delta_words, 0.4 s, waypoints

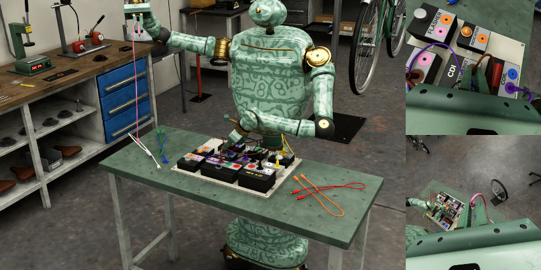R -290 430 1948, 10 64 -76, -99 -1 -13, 11. L 56 950 1838, -56 78 27, 44 1 90, 10. Base. Camera 1877, -2 43 90, 100 5 0

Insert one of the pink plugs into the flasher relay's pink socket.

R left 2 down 13 near 1 tipaway 1 close 11 L down 12 tipright 1 close 10 B500500500
